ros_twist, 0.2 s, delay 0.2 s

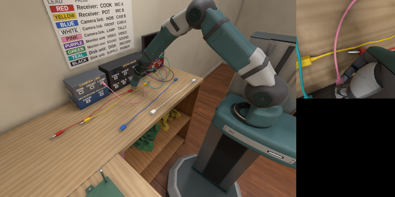R 38 -668 41, -50 -71 -49, 69 2 -73, 1, tips 15 35 125, 16 58 125, 7 44 65. Base. Camera 600 -39 540, -59 -52 -62, -66 75 0

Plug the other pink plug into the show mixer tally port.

twist: {linear: {x: 0.001, y: -0.011, z: -0.001}, angular: {x: 0.01, y: 0.01, z: 0.02}}
gripper: {position: 0.000}
thumb: {thumb_x: 0.000, thumb_y: 0.000, thumb_z: 0.000}
index: {index_x: 0.000, index_y: 0.000, index_z: 0.000}
middle: {middle_x: 0.000, middle_y: 0.000, middle_z: 0.000}
cmd_vel: {linear: {x: 0.000, y: 0.000}, angular: {z: 0.00}}
